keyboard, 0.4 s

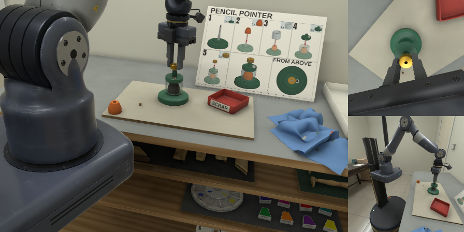R 21 321 939, 0 100 -1, 80 0 -60, 26. Base. Camera 451, 3 47 88, 100 -5 0

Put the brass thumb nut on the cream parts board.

> r6 x26
